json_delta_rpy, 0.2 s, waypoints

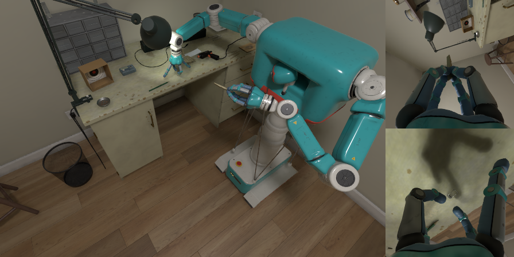R 335 -586 774, -1 0 -100, 3 100 0, 22, tips 0 -18 111, 91 0 113, 0 18 111, -90 0 113. L 407 -54 1025, 48 -87 3, -36 -23 -91, 4, tips 0 8 122, 5 0 122, 0 -9 123, -5 0 123. Camera 881 372 1540, -37 -52 -77, -82 57 1

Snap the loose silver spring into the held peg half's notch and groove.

{"right": {"position": {"x": 0.0, "y": -1.2, "z": -2.8}, "rotation": {"roll": 0.0, "pitch": 0.0, "yaw": -0.5}, "index": {"index_x": 2.4, "index_y": 0.0, "index_z": -2.3}, "middle": {"middle_x": 0.0, "middle_y": 0.5, "middle_z": -0.2}, "ring": {"ring_x": -3.5, "ring_y": 0.0, "ring_z": -3.2}}, "left": {"position": {"x": 0.3, "y": 0.0, "z": -0.1}, "rotation": {"roll": -0.1, "pitch": -0.1, "yaw": 0.0}, "grip": 0.00, "thumb": {"thumb_x": 1.0, "thumb_y": -26.0, "thumb_z": -21.0}, "index": {"index_x": -29.0, "index_y": 3.0, "index_z": -25.0}, "middle": {"middle_x": 2.0, "middle_y": 35.0, "middle_z": -31.0}, "ring": {"ring_x": 32.0, "ring_y": 2.0, "ring_z": -29.0}}}
